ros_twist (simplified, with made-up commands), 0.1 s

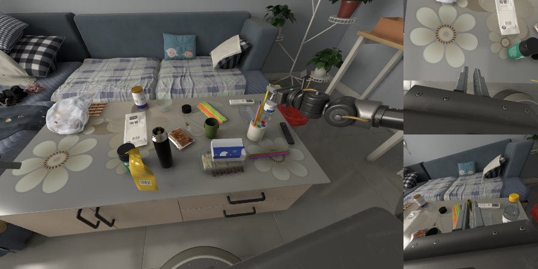R 645 -504 740, 98 6 -21, 7 -100 0, 8. L 560 447 685, 47 -18 -87, -35 -94 0, 14. Base. Camera 127 -24 1098, 67 -21 -71, -30 -95 0

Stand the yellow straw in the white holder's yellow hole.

right_twist: {linear: {x: 0.001, y: 0.001, z: -0.180}, angular: {x: 0.00, y: 0.00, z: 0.00}}
right_gripper: {position: 0.009}
left_twist: {linear: {x: 0.000, y: 0.000, z: 0.000}, angular: {x: 0.00, y: 0.00, z: 0.00}}
left_gripper: {position: 0.014}
cmd_vel: {linear: {x: 0.000, y: 0.000}, angular: {z: 0.00}}
